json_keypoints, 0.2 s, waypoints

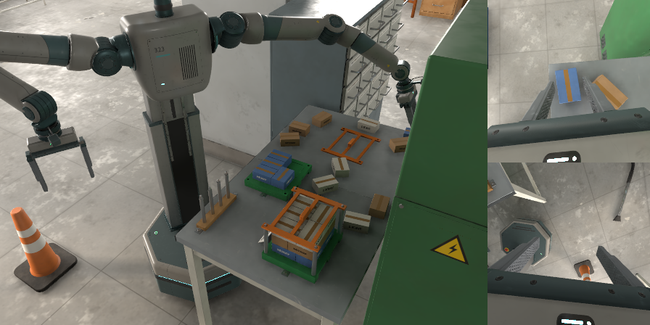R 382 -464 283, 0 0 -100, 0 -100 0, 128. L 442 940 80, 35 24 -91, 58 -82 1, 63. Base. Camera 1507 -358 1070, -73 32 -61, 43 90 -4
{"right": {"points": [382.4, -463.7, 403.3, 382.1, -389.6, 283.4, 382.2, -537.6, 283.3]}, "left": {"points": [400.7, 912.0, 188.6, 466.3, 906.4, 80.1, 418.4, 974.5, 79.5]}, "base": [0.0, 0.0, 0.000]}

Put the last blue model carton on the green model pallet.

{"right": {"points": [382.2, -463.8, 403.4, 382.0, -389.6, 283.5, 382.1, -537.6, 283.2]}, "left": {"points": [401.9, 914.9, 183.5, 467.5, 911.3, 74.8, 418.3, 978.6, 74.8]}, "base": [-0.1, 0.1, 0.000]}
